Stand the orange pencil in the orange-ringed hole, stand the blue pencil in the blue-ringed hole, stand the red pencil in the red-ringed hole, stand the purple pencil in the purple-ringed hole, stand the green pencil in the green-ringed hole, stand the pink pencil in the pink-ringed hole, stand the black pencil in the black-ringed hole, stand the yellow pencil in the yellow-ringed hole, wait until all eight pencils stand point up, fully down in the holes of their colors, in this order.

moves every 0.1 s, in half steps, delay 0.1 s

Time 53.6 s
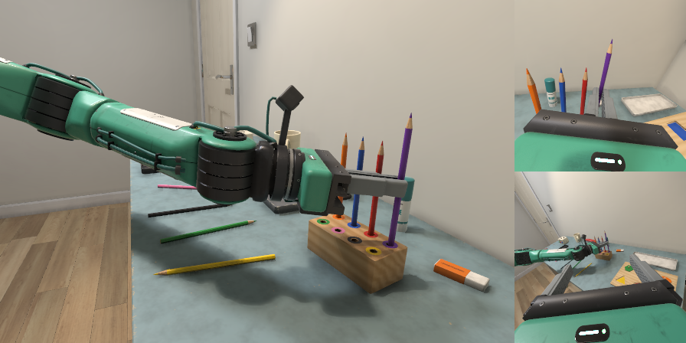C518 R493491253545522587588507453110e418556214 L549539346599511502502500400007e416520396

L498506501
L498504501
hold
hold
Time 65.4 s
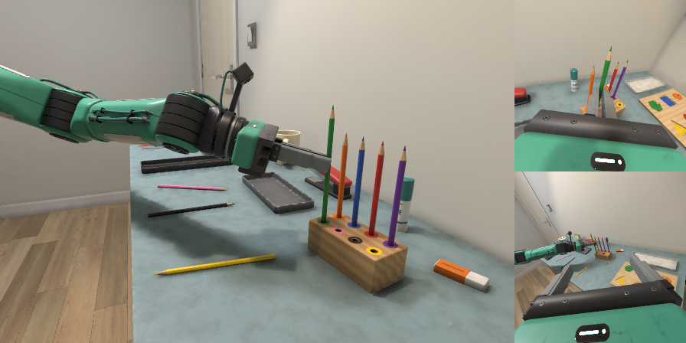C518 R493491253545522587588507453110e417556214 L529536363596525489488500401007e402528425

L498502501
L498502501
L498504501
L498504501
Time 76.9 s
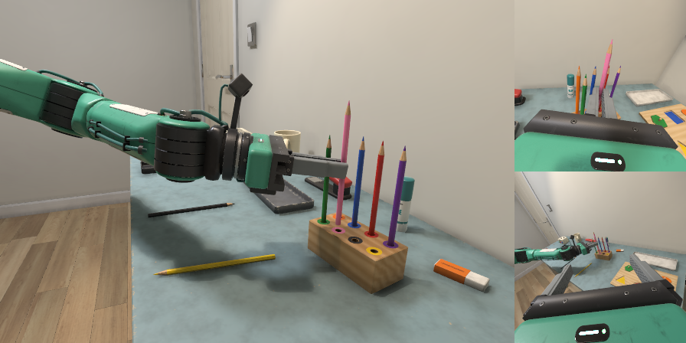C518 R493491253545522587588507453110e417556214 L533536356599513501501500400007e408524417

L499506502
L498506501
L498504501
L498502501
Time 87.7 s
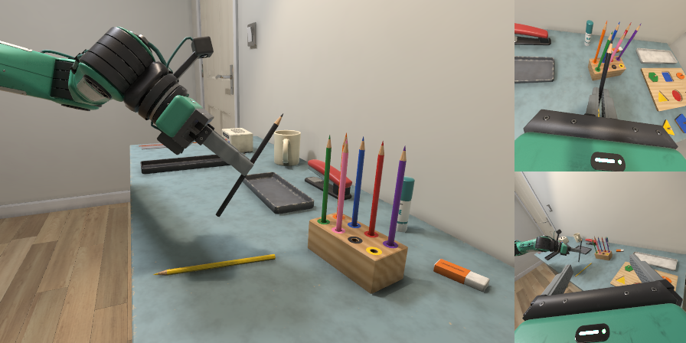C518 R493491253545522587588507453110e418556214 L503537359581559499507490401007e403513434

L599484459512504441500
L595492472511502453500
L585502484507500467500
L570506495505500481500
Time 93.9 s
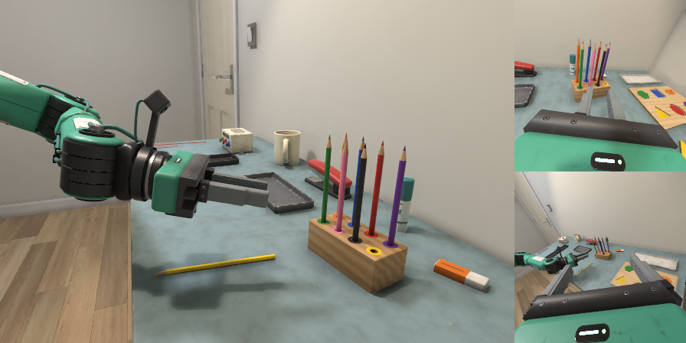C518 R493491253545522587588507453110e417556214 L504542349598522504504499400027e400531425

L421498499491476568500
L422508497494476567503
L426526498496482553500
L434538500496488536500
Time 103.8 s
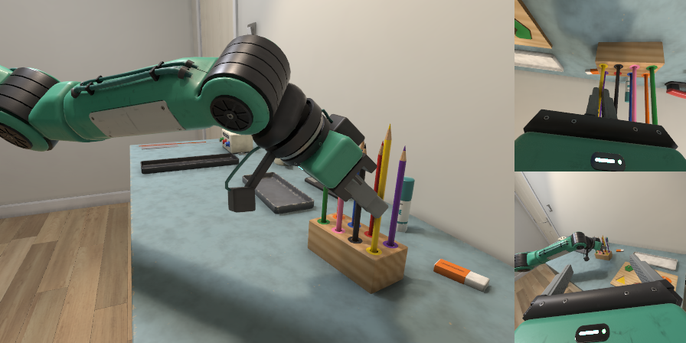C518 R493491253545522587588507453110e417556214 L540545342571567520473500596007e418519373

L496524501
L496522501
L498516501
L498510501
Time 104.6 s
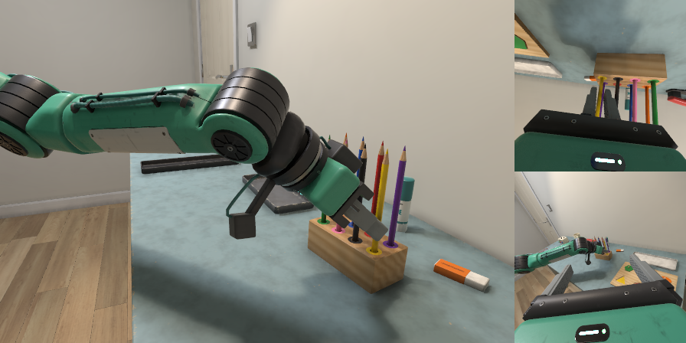C518 R493491253545522587588507453110e418556214 L540552342572567520473500596022e417521372

L498496501
hold
hold
hold
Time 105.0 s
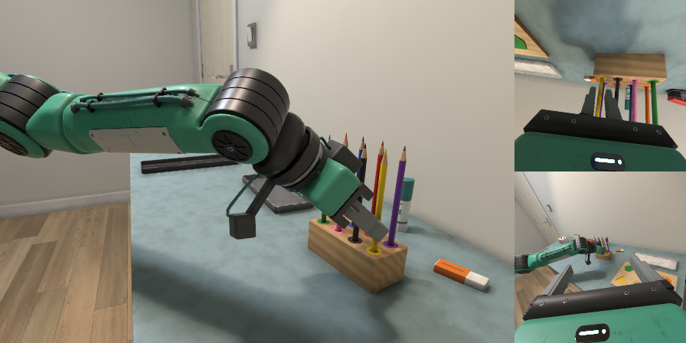C518 R493491253545522587588507453110e417556214 L540552342571567520473500596018e417521372

hold
L476494495
L453490489
L428478482e479548538
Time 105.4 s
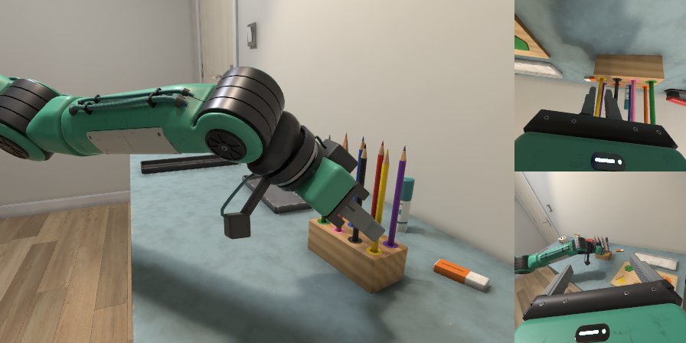C518 R493491253545522587588507453110e417556214 L537552341571567520473500596018e416523373

L414464480500500500525
L413454478
L419450479500500500532
L430452483
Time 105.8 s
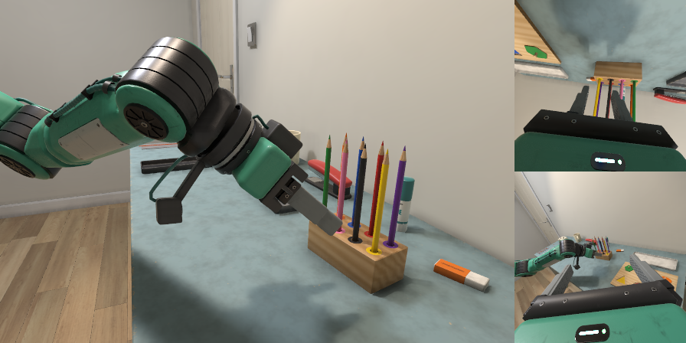C518 R493491253545522587588507453110e418556214 L521544337572567520473500596053e412533381

L445460489
L461468491500500500503
L472476494
L484486498
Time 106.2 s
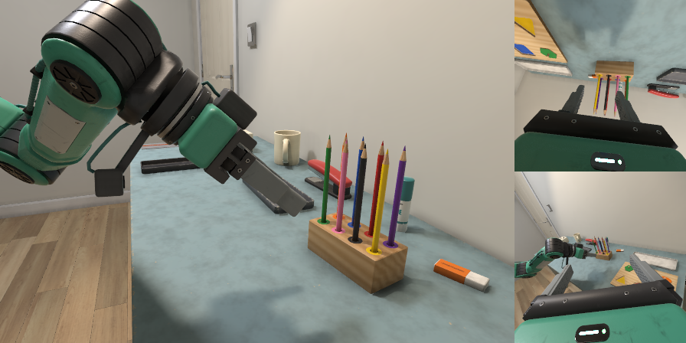C518 R493491253545522587588507453110e418556214 L511537334572567520473500596061e410536383

hold
hold
hold
hold
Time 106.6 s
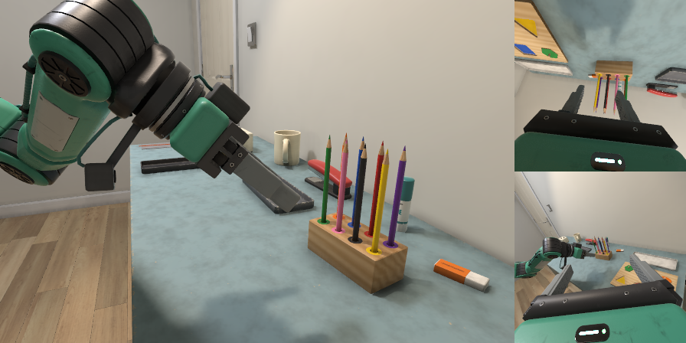C518 R493491253545522587588507453110e418556214 L510536334572567520473500596061e410536383

hold
hold
hold
hold
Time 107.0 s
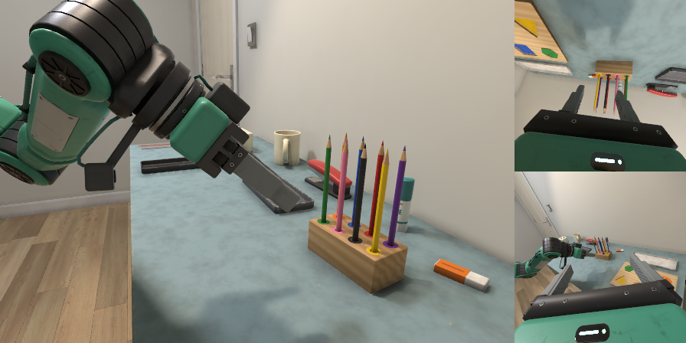C518 R493491253545522587588507453110e418556214 L510536334572567520473500596061e410536383

hold
hold
hold
hold
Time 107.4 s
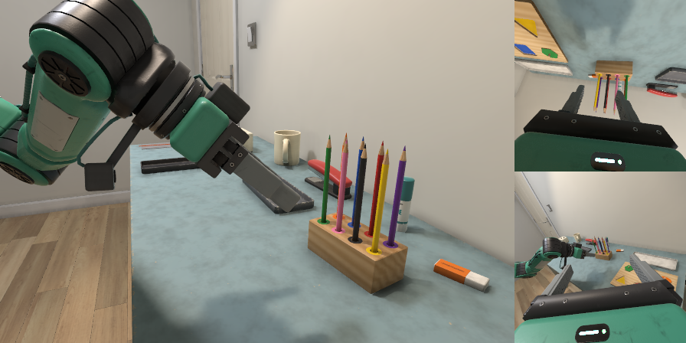C518 R493491253545522587588507453110e418556214 L510536334572567520473500596061e410536383

hold
hold
hold
hold
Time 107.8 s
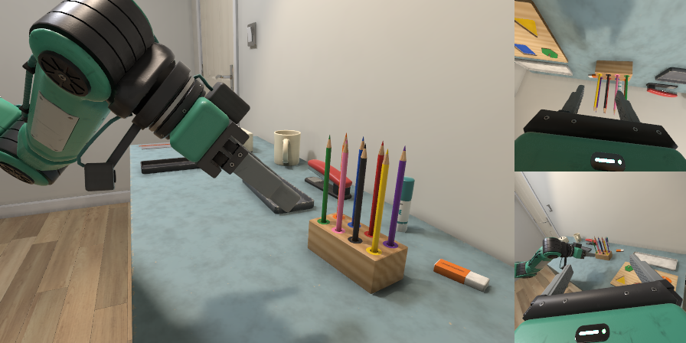C518 R493491253545522587588507453110e418556214 L510536334572567520473500596061e410536383

hold
hold
hold
hold
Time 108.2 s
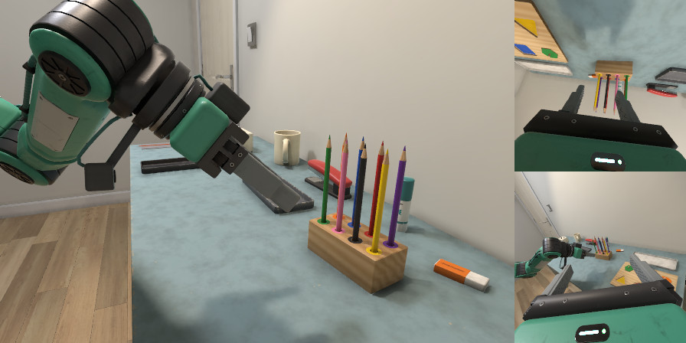C518 R493491253545522587588507453110e418556214 L510536334572567520473500596061e410536383

hold
hold
hold
hold
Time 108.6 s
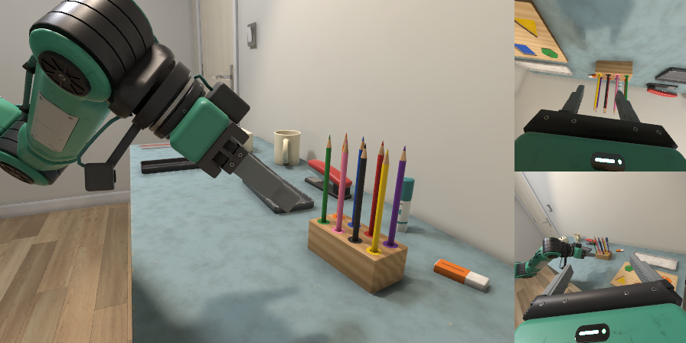C518 R493491253545522587588507453110e418556214 L510536334572567520473500596061e410536383

hold
hold
hold
hold
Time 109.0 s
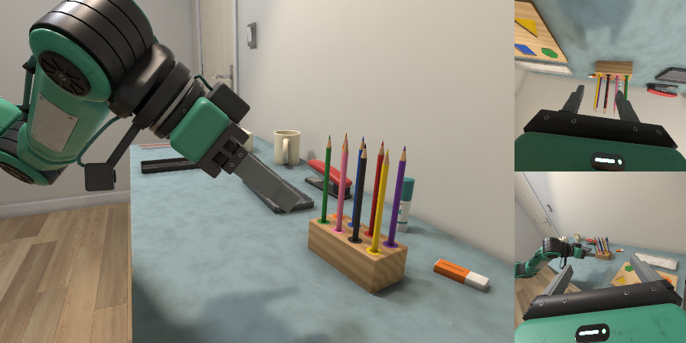C518 R493491253545522587588507453110e418556214 L510536334572567520473500596061e410536383

done
